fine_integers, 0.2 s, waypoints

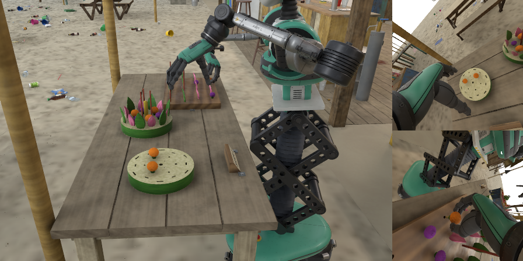R 379 -329 55, 25 22 -94, -68 73 -1, 30, tips 15 24 124, 24 68 125, 7 69 125, -10 41 62, -21 40 56. L 349 400 281, -1 0 -100, -94 -34 0, 96, tips 15 12 123, 21 -106 124, 4 -106 125, -13 -107 122, -28 -104 102. Base. Camera 165 1362 612, 15 -88 -45, -99 -17 0
37921,-32932,5462,-10343,26168,1679,2994,1529,2382,12411,2402,6846,12509,657,6908,12490,-994,4098,6207,-2146,4017,5598,34929,40041,28097,-25759,17979,106,9600,1509,1199,12309,2107,-10567,12423,400,-10621,12529,-1251,-10689,12155,-2811,-10441,10219,0,0,0

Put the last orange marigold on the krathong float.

38419,-32058,9266,-9992,26293,1622,1542,1540,2676,12356,2374,6746,12511,651,6794,12451,-1003,4116,6198,-2113,4018,5587,34930,40052,28091,-25759,17980,103,9600,1509,1199,12309,2106,-10567,12423,400,-10621,12529,-1251,-10689,12155,-2811,-10441,10220,1,-14,-2
